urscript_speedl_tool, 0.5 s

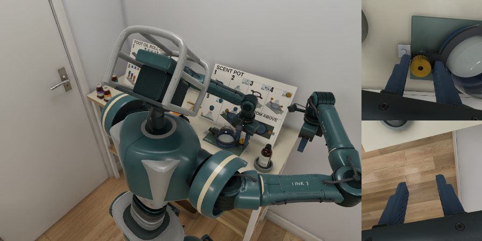R 461 683 658, 0 100 0, 60 0 80, 40. L 272 798 807, 0 100 -1, -70 1 72, 33. Base. Camera 855, -1 64 77, 100 2 0

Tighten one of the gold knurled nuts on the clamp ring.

speedl(in_tool([0.000, 0.000, 0.000, 0.00, 0.00, 0.00]), a=5) # right
rq_move(162) # right
speedl(in_tool([0.000, -0.001, 0.000, 0.02, -0.01, -2.18]), a=5) # left
rq_move(178) # left
set_base([0.000, 0.000, 0.000])
